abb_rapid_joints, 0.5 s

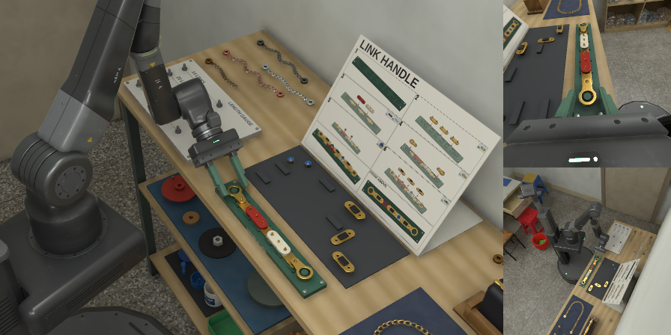R joints -1 47 122 -66 57 -13, 374 -192 883, -22 -77 -60, -96 27 0, 43. Torso joints 458. Base. Camera -397 -936 1972, 54 48 -69, 67 -74 0
MoveAbsJ [-1.1,47.1,121.6,-66.1,57.3,-12.8], vmax, fine, tool0;
g_MoveTo 42.8;
Set_torso [458.3];
Set_base [0.0,0.0,0.0];

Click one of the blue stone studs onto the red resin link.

MoveAbsJ [-1.3,44.8,119.9,-63.5,59.1,-17.2], vmax, fine, tool0;
g_MoveTo 20.8;
Set_base [0.0,-0.1,0.0];
